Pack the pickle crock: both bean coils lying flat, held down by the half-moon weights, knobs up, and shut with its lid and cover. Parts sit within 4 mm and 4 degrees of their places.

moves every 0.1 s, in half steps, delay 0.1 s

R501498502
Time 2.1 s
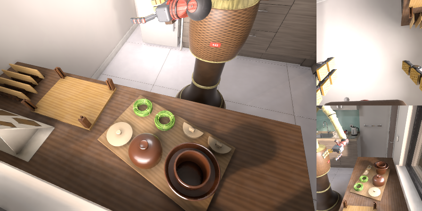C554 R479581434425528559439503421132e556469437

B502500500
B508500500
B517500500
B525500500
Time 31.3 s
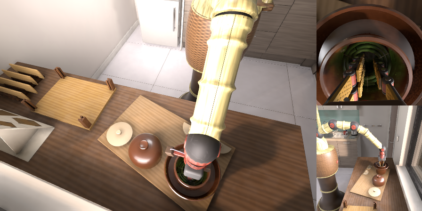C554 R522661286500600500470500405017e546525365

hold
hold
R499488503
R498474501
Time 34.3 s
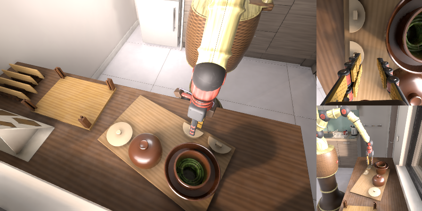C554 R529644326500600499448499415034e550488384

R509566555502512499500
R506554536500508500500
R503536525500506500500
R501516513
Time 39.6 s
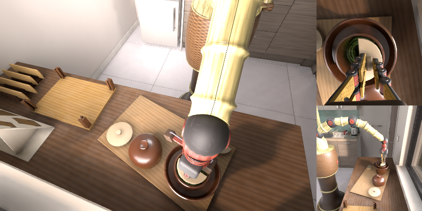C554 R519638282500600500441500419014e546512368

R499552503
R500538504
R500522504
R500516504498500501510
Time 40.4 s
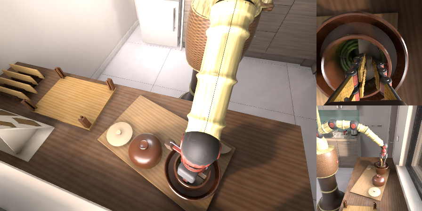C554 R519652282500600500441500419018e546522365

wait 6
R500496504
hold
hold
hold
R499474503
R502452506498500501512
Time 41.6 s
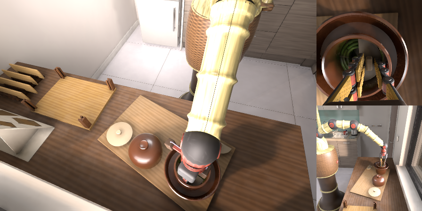C554 R519652282500600500441500419022e546522365

R516430517
R536430535
R558440552
R574458567
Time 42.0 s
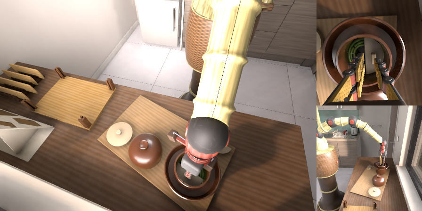C554 R522641285499600499441499419024e548509369

R582476575502498499500
R582484575
R581500578503498497500
R579514574
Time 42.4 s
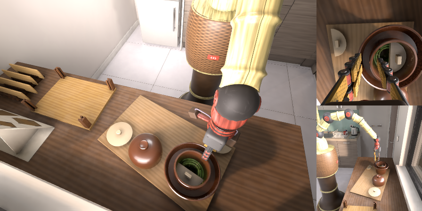C554 R538635300499600499442498418034e557494376

R570540567502498499500
R559564556
R543580543502500499500
R527580530501502497500
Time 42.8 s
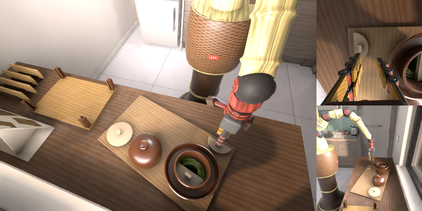C554 R553643313499600499443499418034e564491378

R516564519
R510542513499502498500
R506518509
hold
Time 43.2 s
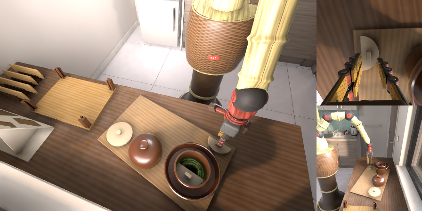C554 R558658317500600500442500419034e566500374

R499496503
hold
hold
hold
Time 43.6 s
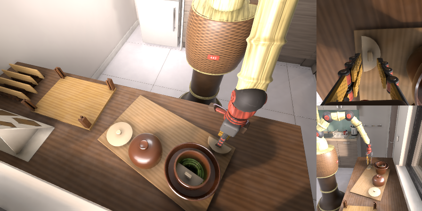C554 R558658318500600500442500419034e565500374

R498496501
hold
hold
hold
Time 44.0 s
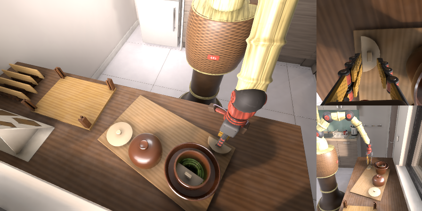C554 R558658317500600500442500419034e565500374

R499514503
R498528501500498500500
R499536503
R498532501
R499528503498500501500
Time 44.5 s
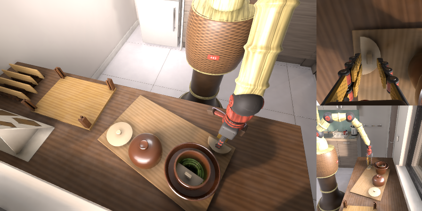C554 R558664317500600501443501418034e565506372

R499522503
R500512504
hold
hold
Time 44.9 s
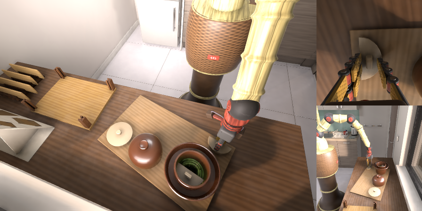C554 R558669317500600500443500418034e565509371

R499496503500500500466
hold
hold
hold
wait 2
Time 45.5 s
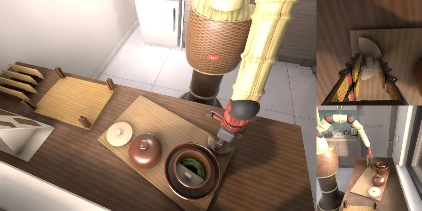C554 R558669317500600500443500418029e565509371

hold
hold
hold
hold
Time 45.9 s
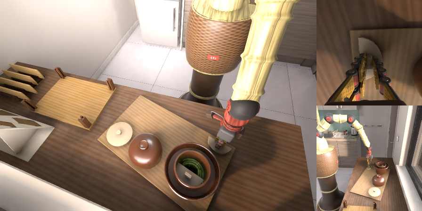C554 R558669317500600500443500418014e565509371

hold
hold
R498486501500514500500
R495472498500528500500
R491454495500544500500
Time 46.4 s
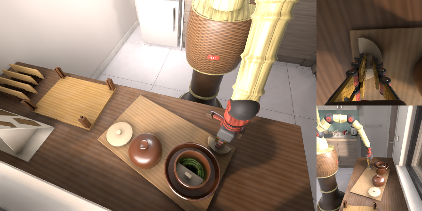C554 R558668317500600500440500420014e565508371

R490444496499556498500
R489438494499566498500
R489436494500570500500
R487436494502570499500
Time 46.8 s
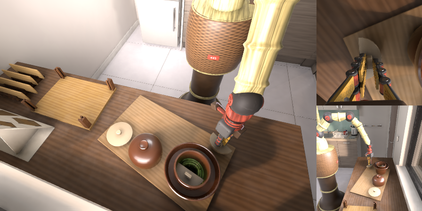C554 R556658316500600499414500448014e564501374

R487438494502568499500
R488438492499568498500
R488438492500570500500
R484440491500570500500
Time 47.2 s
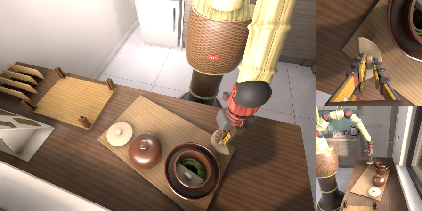C554 R554646314500600500400500495014e564493377

R480446489500570500500
R477452486499570498500
R473456481499570498500
R467462477499570498500
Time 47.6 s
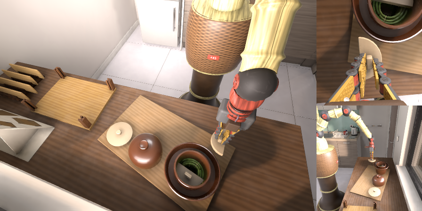C554 R549635310500600500413500550014e562487381

R464466476500568500500
R461470473500568500500
R458472471500570500500
R458476470500570500500
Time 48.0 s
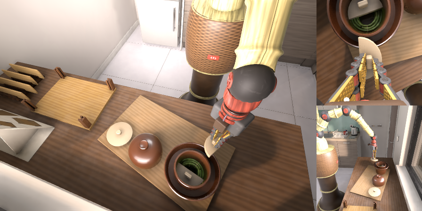C554 R542629304500600500448499585014e559488380

R458478470500570500500
R461486473500570500500
R464494474497570499500
R465506477498568501500
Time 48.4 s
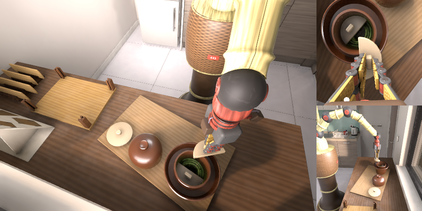C554 R534626298500600501496499600014e554491377

R468514480498568501500
R474524483498564501500
R477528486498558501500
R484524491500544500500
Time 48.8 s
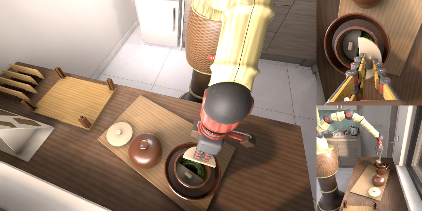C554 R528629293500600501537499593014e552496375

R490516496497530499500
R494506500498516501500
R497498503
hold
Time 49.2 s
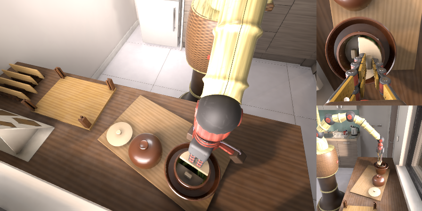C554 R526634292500600500559500581014e550501373

hold
R500516504
R498536505499500498500
R499556507
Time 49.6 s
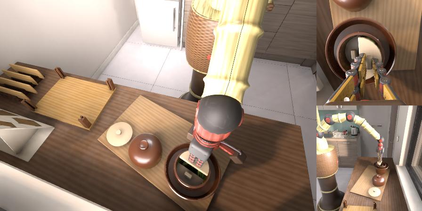C554 R526635292500600500559500581014e550502372

R497558503
R500554504
R500538504
R501524502
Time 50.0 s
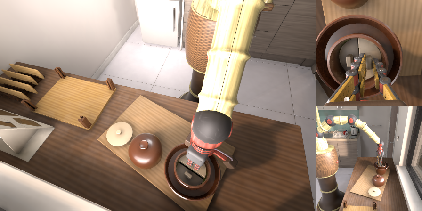C554 R526649292501600501559499581014e549511369

R500518504498500501510
R499508503498500501508
hold
hold
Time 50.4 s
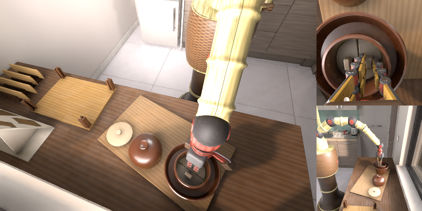C554 R526651292500600500559500581014e549513369

hold
hold
hold
R500494506500500500500
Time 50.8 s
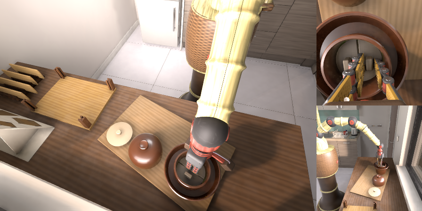C554 R526652292500600500559500581022e549513368

hold
hold
hold
R498476501
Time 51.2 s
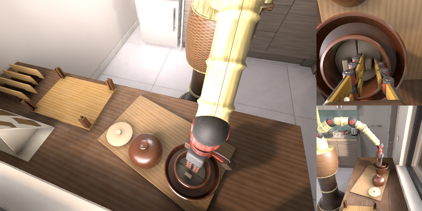C554 R526652292500600500559500581022e549513369

R499458503
R499462503
hold
R499498503
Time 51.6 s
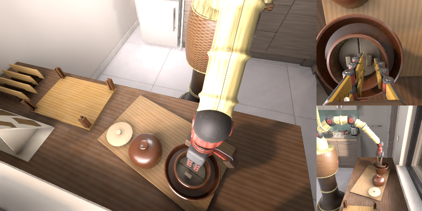C554 R526647292500600500559500581022e549509370

hold
hold
hold
hold
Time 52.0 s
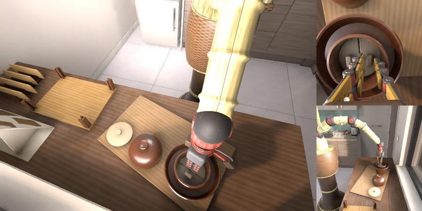C554 R526647292500600500559500581022e549510370

R491480510498496501528
R478452520493488503500
R459432532487476505500
R441436545482466509500
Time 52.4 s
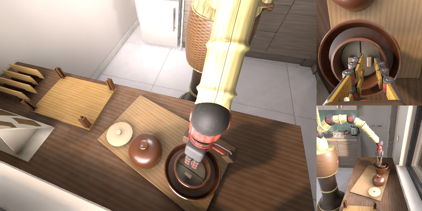C554 R523641294499600497554504584025e549505372

R429456554482462514500
R424474557481460516500
R422494557482460520500
R420510558486460523500
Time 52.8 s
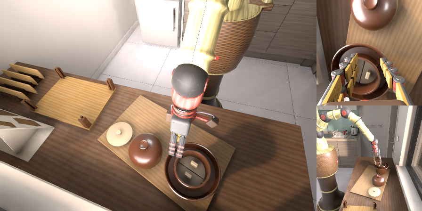C554 R509634305492598481528520594050e544491384

R421520560487462527500
R421524560488464529500
R422524559490464528500
R425522556492468529500
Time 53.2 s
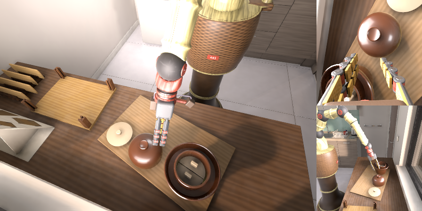C554 R490639317481592467493532594050e535489393

R427520555494470533500
R428522557494470535500
R421526562498470538500
R421528562501470540500
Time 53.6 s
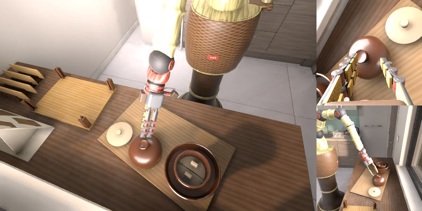C554 R477644327470586459469532589050e530492397

R424532558501472540500
R429536554504474542500
R437540551506474541500
R446540543507478538500
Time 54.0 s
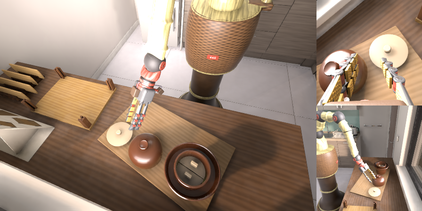C554 R462651338456576452444518581050e520500401

R457538537507482534500
R467528526507486527500
R481518516505492517500
R492506507
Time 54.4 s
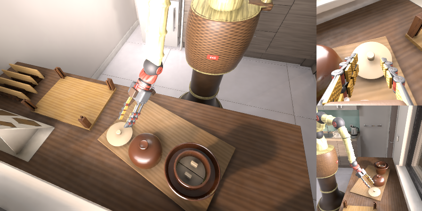C554 R452659345447568449432502573050e514511403

hold
R503496501501500502500
hold
hold
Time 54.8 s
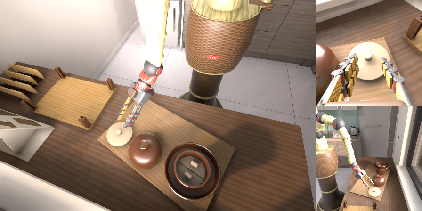C554 R452659345446567450431499573050e513513404

hold
hold
R506496500
Re464490463
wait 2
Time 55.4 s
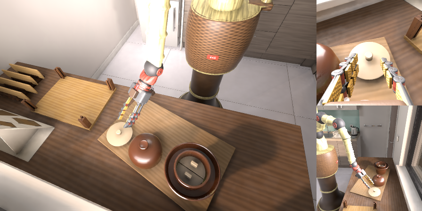C554 R452660345446567450431499573050e513513403

R489508489
R475520476498498501500
R468528468
R469528471
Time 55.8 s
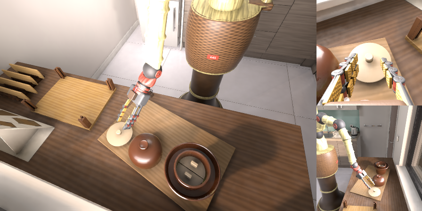C554 R450662343446567449431500572050e512517402

R476524477
R485518484
R493508492
R499500498
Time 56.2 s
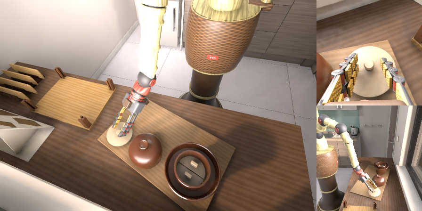C554 R444668337446567449431500572050e509524400

hold
R503494501500500500460
R503496501500500500460
R503496501500500500460
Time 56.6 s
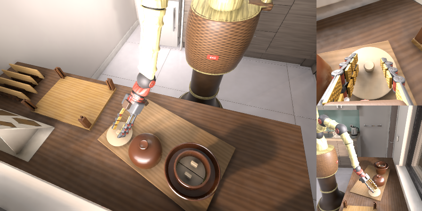C554 R444669337446567449431500572050e509525400

hold
R503496501500500500460
R503496501500500500462
hold
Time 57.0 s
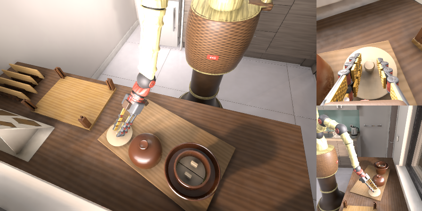C554 R444669337447567449431500572029e509525400

hold
hold
hold
hold
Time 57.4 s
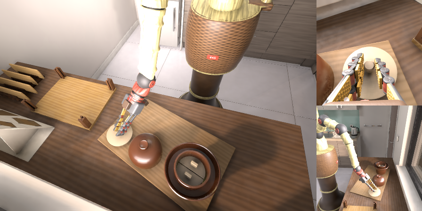C554 R444669337447567449431500572023e509525400

hold
R503472501
R503448501
R503414497
R513396495498498501500
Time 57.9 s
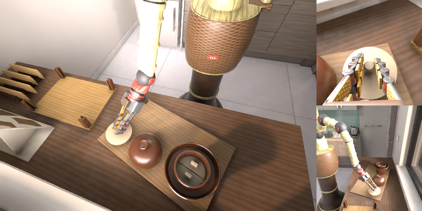C554 R444661337447568449431500572023e511517401

R529390482498494501500
R549398472500492500500
R569420457501488502500
R586440446499484503500
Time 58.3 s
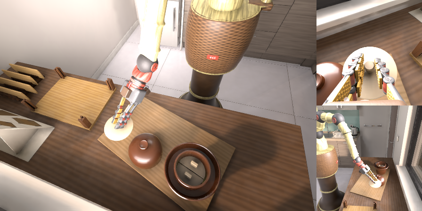C554 R451643333449568447428500569023e517503403

R595460441498482501500
R597468440498482501500
R599474441500482500500
R601476440500480500500
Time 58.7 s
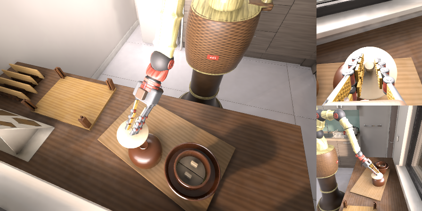C554 R470636321455567441420499560023e527495400

R601472440497480499500
R602474442497480499500
R600474443498482501500
R598476439498482501500
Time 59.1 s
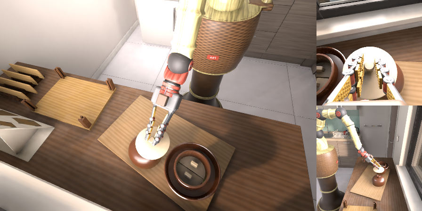C554 R491632309464567436413500549023e538492396

R600480438499480498500
R600490443499480498500
R593500448500482500500
R583508454498484501500
